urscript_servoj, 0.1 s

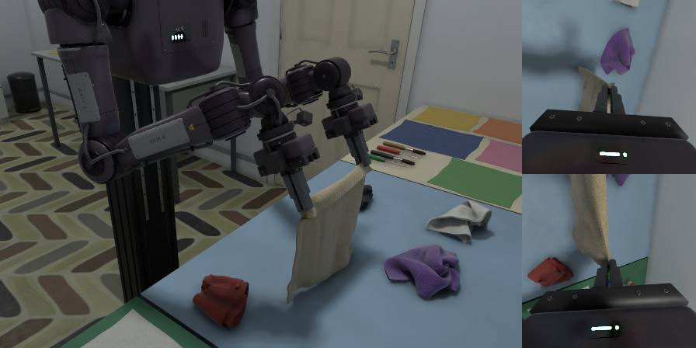R joints 8 5 -17 113 -42 -93 -31, 512 -96 1028, 48 0 -88, 88 0 48, 4. L joints 4 10 -22 117 28 -90 86, 513 156 1025, 48 -1 -88, 88 -1 48, 5. Torso joints 860. Base. Camera 853 -688 1425, -53 72 -45, 80 60 2
servoj([0.1460, 0.0808, -0.2887, 1.9721, -0.7348, -1.6183, -0.5374]) # right
rq_move(246) # right
servoj([0.0635, 0.1812, -0.3904, 2.0461, 0.4871, -1.5674, 1.5043]) # left
rq_move(243) # left
set_torso([0.860])
set_base([0.000, 0.000, 0.0000])

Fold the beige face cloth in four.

servoj([0.0925, 0.1303, -0.3295, 2.0021, -0.7273, -1.5955, -0.4902]) # right
rq_move(255) # right
servoj([0.0015, 0.2177, -0.4168, 2.0745, 0.5066, -1.5441, 1.5281]) # left
rq_move(239) # left
